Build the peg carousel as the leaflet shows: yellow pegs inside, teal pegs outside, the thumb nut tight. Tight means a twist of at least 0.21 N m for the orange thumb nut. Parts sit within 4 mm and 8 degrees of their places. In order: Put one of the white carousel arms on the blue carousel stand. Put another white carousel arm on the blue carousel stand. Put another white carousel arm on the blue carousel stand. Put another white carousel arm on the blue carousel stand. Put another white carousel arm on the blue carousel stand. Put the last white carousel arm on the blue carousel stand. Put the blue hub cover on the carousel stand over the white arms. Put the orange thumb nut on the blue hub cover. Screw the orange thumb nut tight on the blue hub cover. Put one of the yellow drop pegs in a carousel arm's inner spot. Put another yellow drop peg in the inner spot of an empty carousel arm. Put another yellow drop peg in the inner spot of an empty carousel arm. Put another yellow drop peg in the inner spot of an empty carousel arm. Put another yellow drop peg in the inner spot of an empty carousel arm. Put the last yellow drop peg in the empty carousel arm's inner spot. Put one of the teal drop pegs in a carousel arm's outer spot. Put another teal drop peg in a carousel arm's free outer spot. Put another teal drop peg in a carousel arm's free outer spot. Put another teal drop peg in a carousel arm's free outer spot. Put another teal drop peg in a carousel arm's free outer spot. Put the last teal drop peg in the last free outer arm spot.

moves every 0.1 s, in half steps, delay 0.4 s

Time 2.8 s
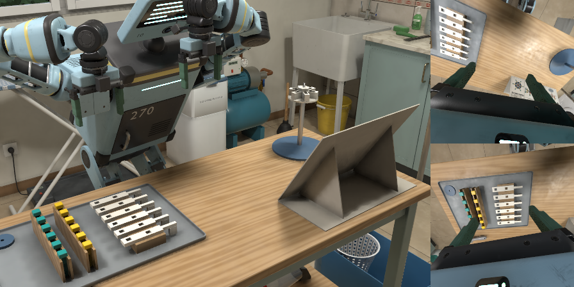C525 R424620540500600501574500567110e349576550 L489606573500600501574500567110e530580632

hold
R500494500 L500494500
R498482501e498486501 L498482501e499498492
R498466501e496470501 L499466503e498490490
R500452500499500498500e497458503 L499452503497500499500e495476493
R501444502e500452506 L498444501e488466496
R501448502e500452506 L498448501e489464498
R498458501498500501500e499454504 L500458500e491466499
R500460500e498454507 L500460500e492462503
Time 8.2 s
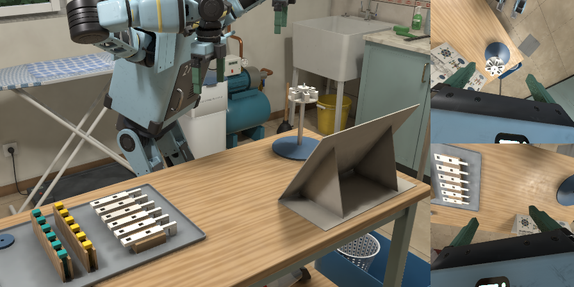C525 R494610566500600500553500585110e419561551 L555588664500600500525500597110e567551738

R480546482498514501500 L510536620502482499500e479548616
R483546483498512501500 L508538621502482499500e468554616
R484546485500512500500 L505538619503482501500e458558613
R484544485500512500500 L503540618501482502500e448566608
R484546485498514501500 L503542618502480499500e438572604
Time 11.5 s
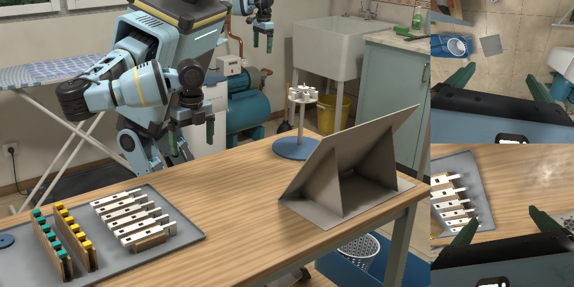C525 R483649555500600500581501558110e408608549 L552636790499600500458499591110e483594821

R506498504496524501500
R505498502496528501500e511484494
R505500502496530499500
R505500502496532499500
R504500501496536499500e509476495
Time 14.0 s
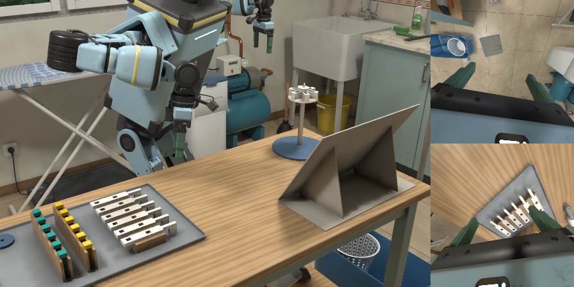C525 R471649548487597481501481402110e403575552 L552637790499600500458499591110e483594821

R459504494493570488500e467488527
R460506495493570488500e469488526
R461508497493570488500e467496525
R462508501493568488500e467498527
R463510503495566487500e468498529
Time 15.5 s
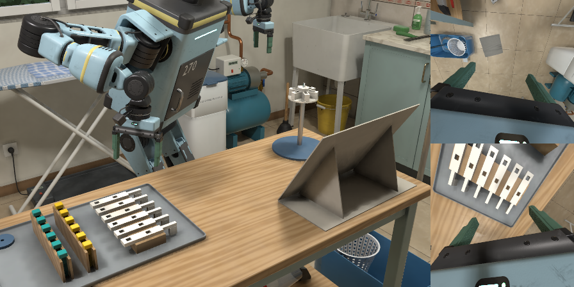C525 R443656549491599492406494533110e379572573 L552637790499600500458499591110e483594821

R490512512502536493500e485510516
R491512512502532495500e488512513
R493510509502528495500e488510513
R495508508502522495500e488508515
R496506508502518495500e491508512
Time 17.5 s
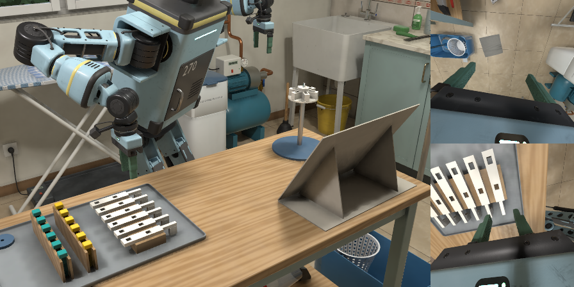C525 R437672555500600500443500582033e373580578 L552636790499600500458499591110e483594821

hold
hold
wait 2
R505508502
R510518503
R509526501
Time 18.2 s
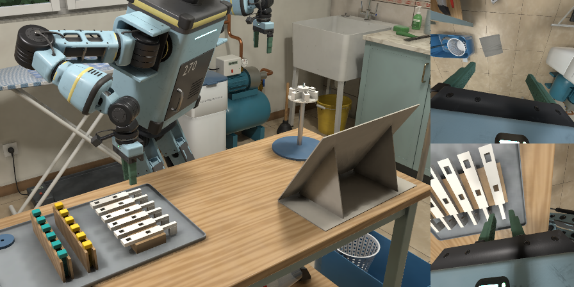C525 R437675555500600500443500582029e374581576 L552636790499600500458499591110e483594821

R504530501
R500532500
R500530500
R500524500
R500516500500500500472
R500508500
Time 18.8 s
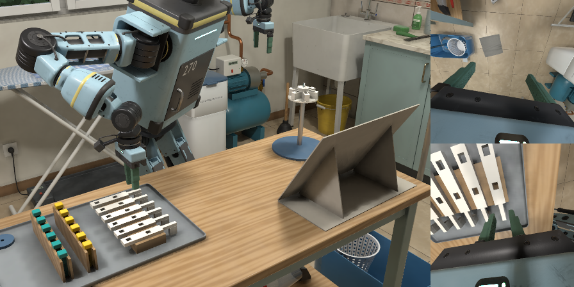C525 R439682555500600500443500582029e377583572 L552636790499600500458499591110e483594821

R500504500
hold
hold
hold
hold
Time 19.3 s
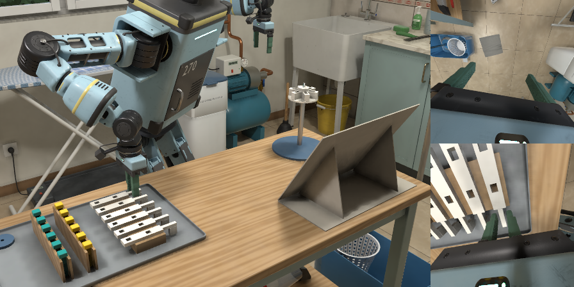C525 R439685555500600500443500582010e379584570 L552636790499600500458500591110e483594821

R500474500e485498518
R504446501500498500500
R528430507500488500500
R560428512500478500500
R594440517502468499500
R615456522502460499500
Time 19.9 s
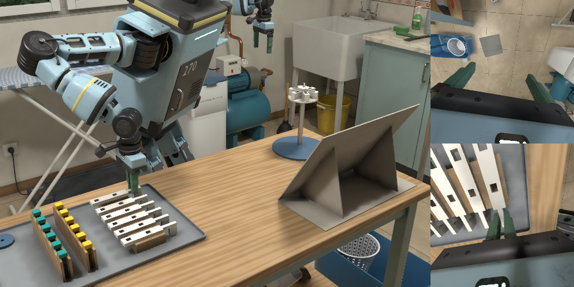C525 R439680555500600500443500582009e376583573 L552637790499600500458499591110e483594821

R623464527500452500500
R621464534500448500500
R618458544500444500500
R611452553500440500500
R603448560500436500500
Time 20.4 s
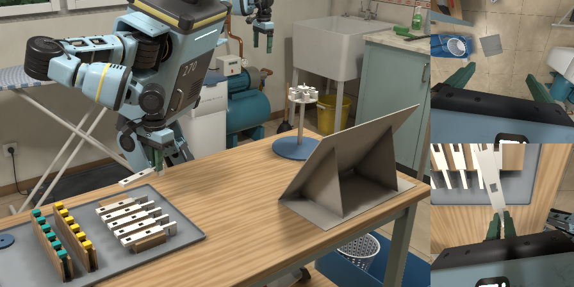C525 R463665560500600500420500560009e389587559 L552636790499600500458499591110e483594821

R596444565500434500500e627520458
R589442569502432499500
R586440571500432500500
R584444572500432500500
R585444569500432500500
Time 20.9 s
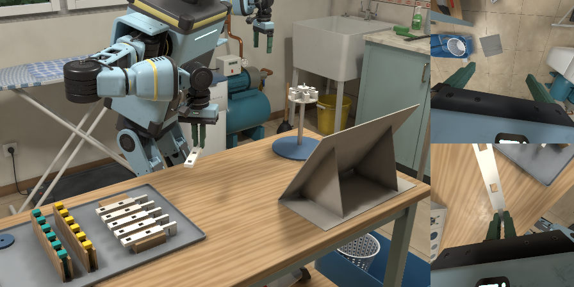C525 R495650576500600499400500500009e421596543 L552636790499600500458499591110e483594821

R587446564502432499500
R590448561502432499500e622478525
R593452557500432500500e617474536
R597452556499432498500e610460545
R602454552499432498500e600454551
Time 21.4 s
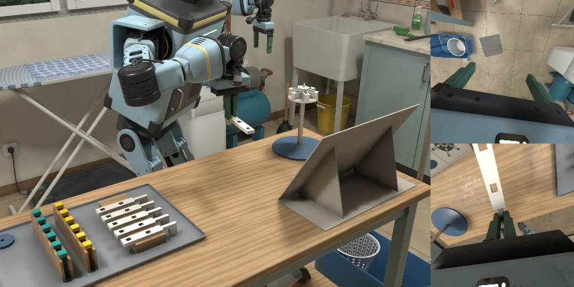C525 R515636593500600500417500445009e458595543 L552636790499600500458499591110e483594821

R604456551499432498500e593458557
R605458555501432497500e589452568
R606458561501434497500e586456577
R601460572499436498500e586468588
R594466581499440498500e578464597
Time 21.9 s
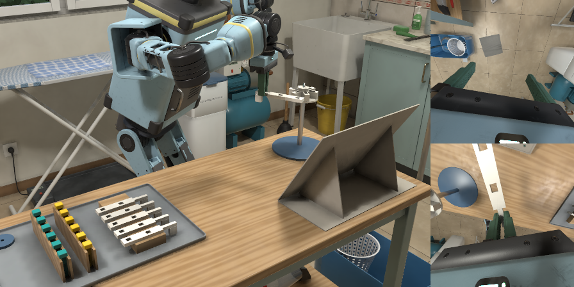C525 R544622609499600500473500404009e488585555 L552637790499600500458499591110e483594821

R586470590501444497500e568460603
R580474596501448497500e563468613
R574484603499452498500
R567494601499458496500
R554520583501466497500
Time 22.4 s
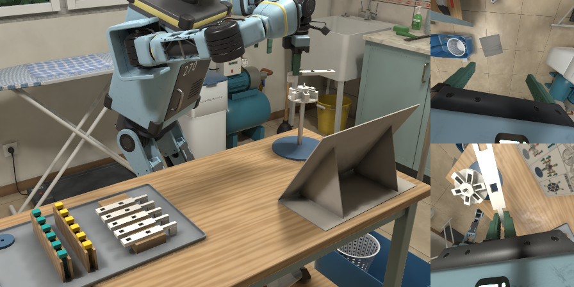C525 R568613628499600500524500403009e509574580 L552636790499600500458499591110e483594821

R538542556501476497500
R520550525
R508542504
R501524497
R500508500500500500500
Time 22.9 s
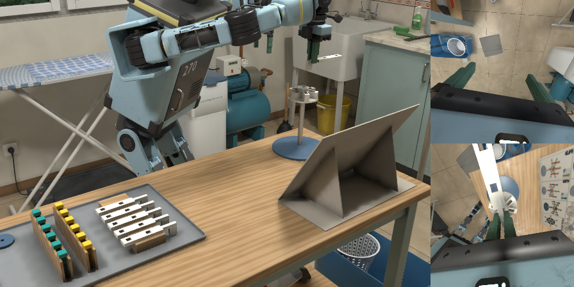C525 R583615652499600500557500418009e521574608 L552637790499600500458499591110e483594821

hold
R500502500
hold
hold
hold
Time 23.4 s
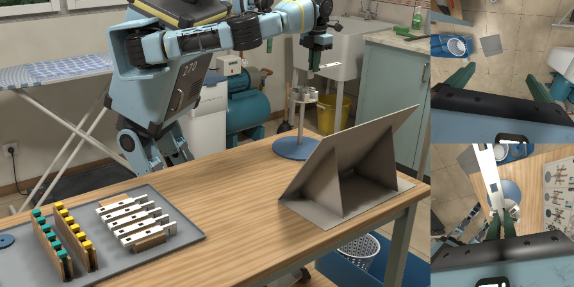C525 R584621653500600500558500418009e522577608 L552636790499600500458500591110e483594821

hold
R503506501
R505514502
R503522503
R501526502
R499526498
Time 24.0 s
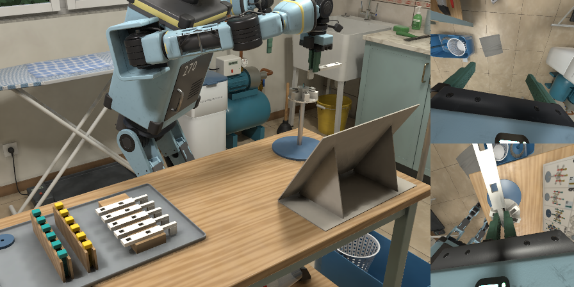C525 R584621653500600500557500418009e522578608 L552636790499600500458500591110e483594821

R499520498
R499516498
R500514500
R500512500
R500510500
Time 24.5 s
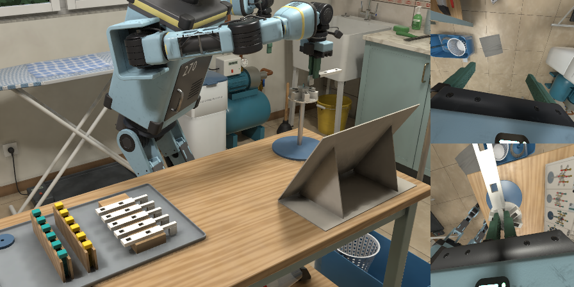C525 R585627653500600500558500418009e522581608 L552636790499600500458499591110e483594821

R499506498
hold
hold
R500502500
R498498501
hold
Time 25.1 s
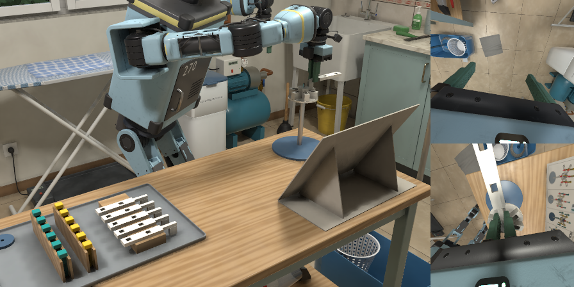C525 R584630653500600500558500418009e522582607 L552637790499600500458500591110e483594821

R500500500
hold
R501502502
R499504503
hold
R500504500
R500504500
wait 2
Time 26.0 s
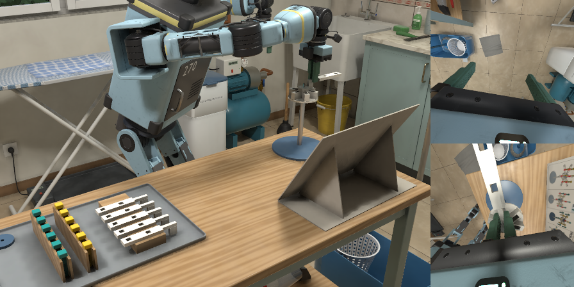C525 R584630653500600499558500418009e522582607 L552636790499600500458499591110e483594821

hold
R500508500
R502516499
R502520499
R500518500
R500512500
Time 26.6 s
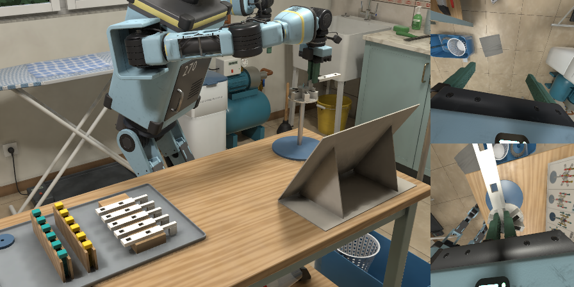C525 R584631653500600500558500418009e522583607 L552636790499600500458500591110e483594821

R500506500500500500514
R500502500500500500510
hold
hold
hold
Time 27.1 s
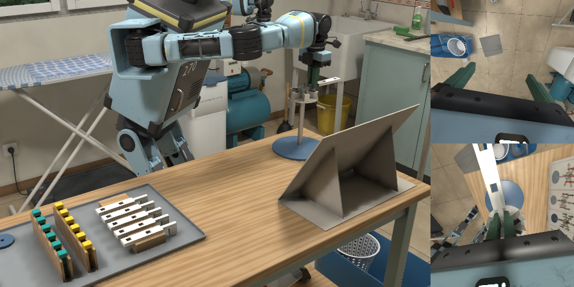C525 R584635653500600500558500418014e522585607 L552636790499600500458500591110e483594821

hold
R499474496
R491450488
R470446460
R448460428500498500504
R433474403
R423488396
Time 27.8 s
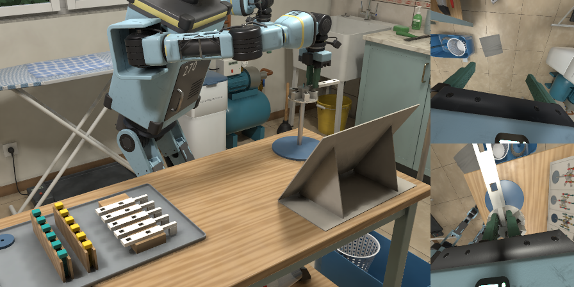C525 R584630652500600500557500418019e522582605 L552636790499600500458500591110e483594821

R420496393
R420498393
R421502395
R417506396500502500500
R412512400
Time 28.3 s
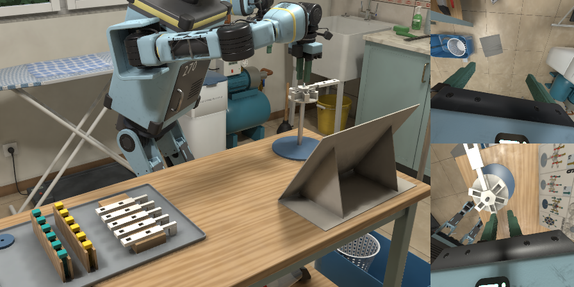C525 R568624631501600500558499419023e508580577 L552636790499600500458500591110e483594821

R408516406e394512426
R403522414
R396528421
R393538429
R391540436499500503505
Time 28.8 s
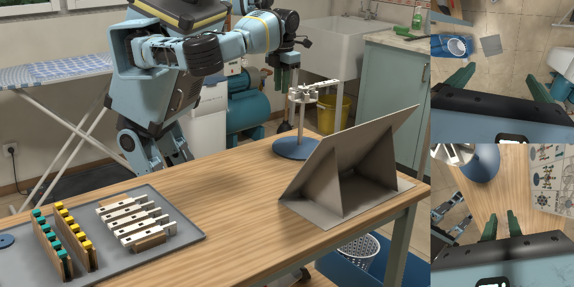C525 R546625603501600500558499418023e483583553 L552636790499600500458500591110e483594821

R389544441
R390544444
R390544444500500500497
R389544443
R388544443499500503500
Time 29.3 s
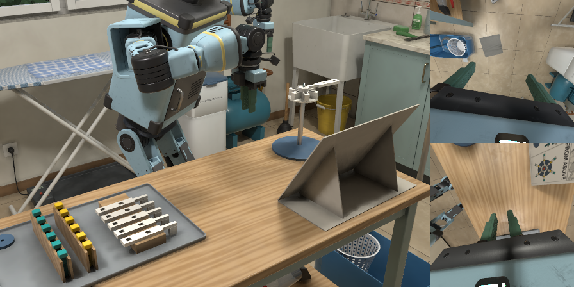C525 R515635582501600500558500418028e449590541 L552636790499600500458500591110e483594821

R388544445
R390544444e362502555
R388544443e370502569
R388544443500500500505e381500578
R390546444498500501503e399494580
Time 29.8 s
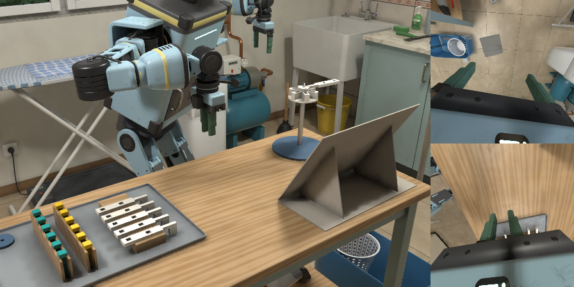C525 R488646568500600500558500418025e410593547 L552636790499600500458500591110e483594821

R395558447e422492573
R406568452e443490559
R429572462e468492535
R453574477e490498512
R479562489e503502497
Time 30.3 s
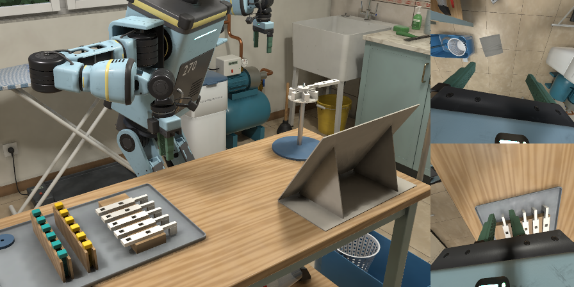C525 R456661552500600500558500418028e381593567 L552637790499600500458500591110e483594821

R494544496e509504490
R500522500
R500508500
hold
hold
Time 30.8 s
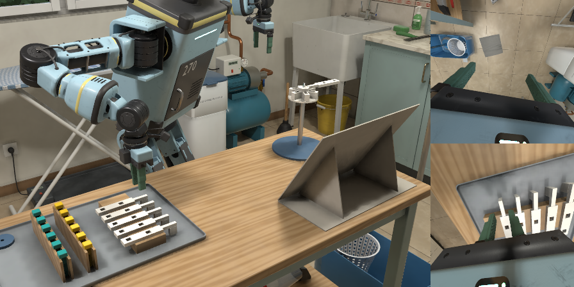C525 R445677546500600500558500418028e378592570 L552637790499600500458499591110e483594821

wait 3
R498510501
R498518501
R498524501
R499524498
R497520499
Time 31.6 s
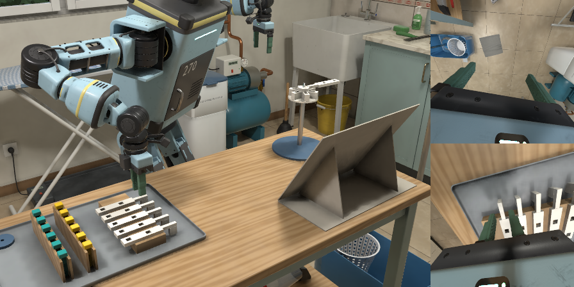C525 R445679546500600500558500418028e378592570 L552636790499600500458500591110e483594821

R500514500
R500508500
hold
R500500500
R500500500500500500472
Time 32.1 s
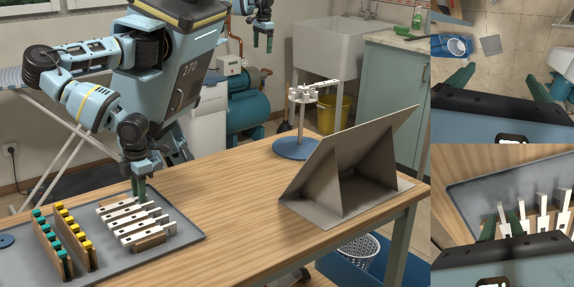C525 R445685546500600500558500418028e380592568 L552636790499600500458499591110e483594821

hold
R500502500
hold
hold
hold
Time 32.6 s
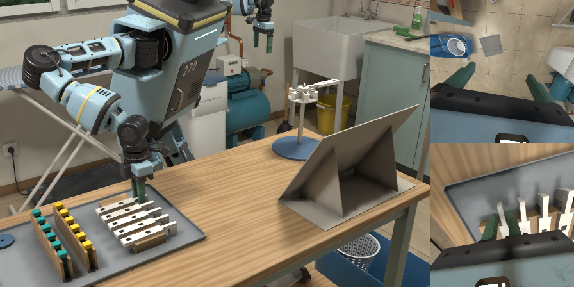C525 R445685546500600500558500418010e380592568 L552636790499600500458500591110e483594821

R500476500
R503448501500498500500e483496519
R509422507500494500500e482496521
R522406513500488500500e488498515
R548406525501480502500e505504492
R571416538501472502500
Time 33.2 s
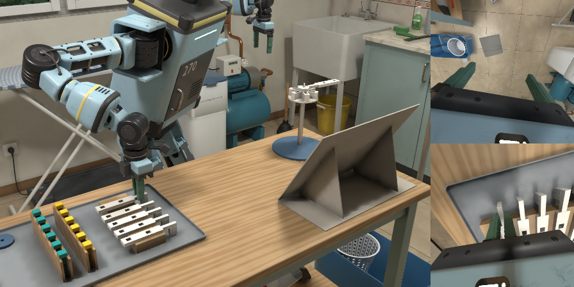C525 R445678547500600500558500419009e378592570 L552636790499600500458499591110e483594821

R590428548500468500500
R598440553502466499500
R601446555503464501500
R602448556500460500500
R602450556500458500500
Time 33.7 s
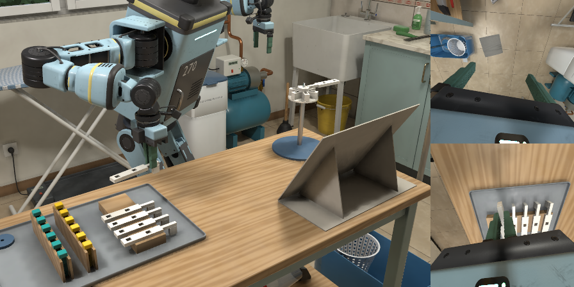C525 R462655556500600499575499434009e383592565 L552636790499600500458499591110e483594821

R600450557502456499500
R599448555502454499500
R601448555500452500500e640488464
R601450555500452500500e641480478
R601448555500452500500e638472492
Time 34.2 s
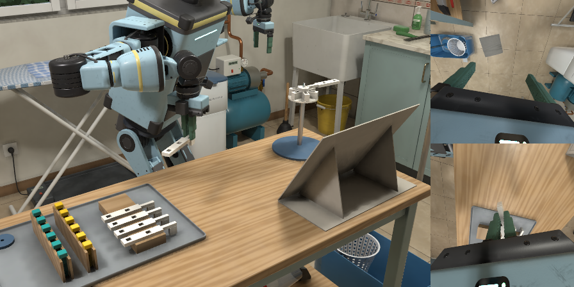C525 R486643569500600500593500464009e412593546 L552636790499600500458499591110e483594821

R600450557500452500500
R597450556499452498500
R598454558501452497500
R599456560502452499500
R599464566500452500500e615474545
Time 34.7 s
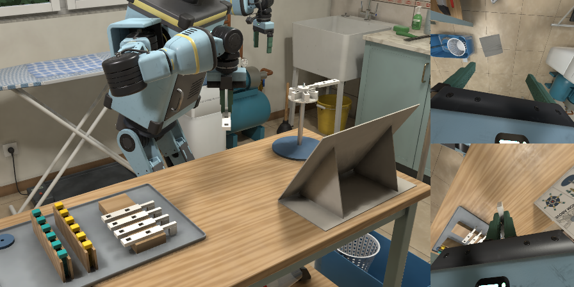C525 R513628584499600500600501508009e450588542 L552636790499600500458499591110e483594821

R598470570499454498500e610472556
R597478573499454498500e597464562
R594484576499456498500e592466571
R594490581499458498500e588476578
R592500581499460498500e587490585
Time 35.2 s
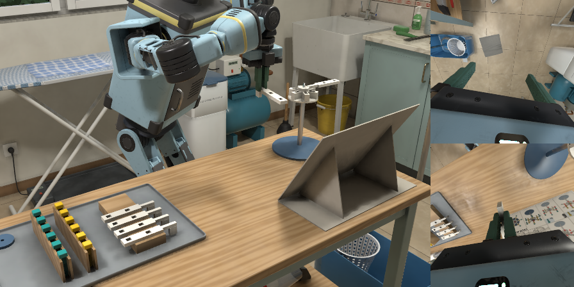C525 R542617603499600500584500554009e482581553 L552637790499600500458499591110e483594821

R592500583501464497500e581494592
R592504583501466497500
R592506581499470498500
R586512577499474498500
R570524564499480498500
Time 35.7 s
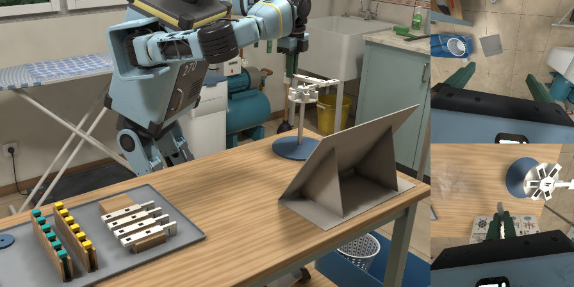C525 R564615623499600500560500580009e506576575 L552637790499600500458499591110e483594821

R551538545499486498500
R528542519
R510536503499498498500
R501522496
hold
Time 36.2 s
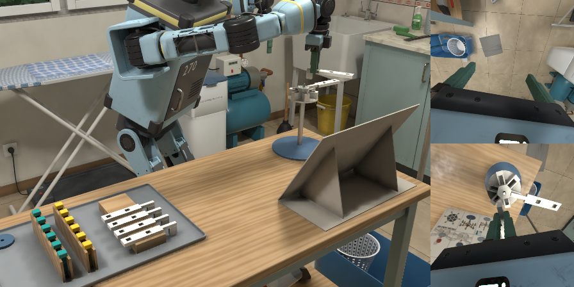C525 R585621643499600500540501591009e520578601 L552637790499600500458499591110e483594821

R501502497
hold
hold
hold
hold
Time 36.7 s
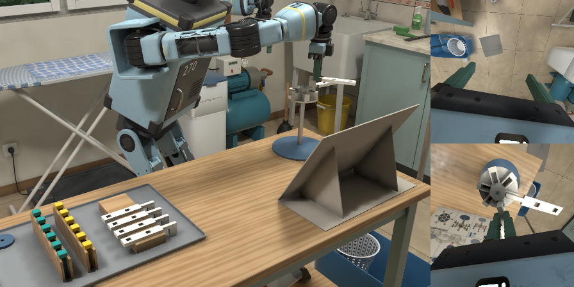C525 R586625643500600500540500592009e521581602 L552636790499600500458500591110e483594821

R500504500
R500508500
R500514500
R498514501
R498514501
R498512501
R500514500
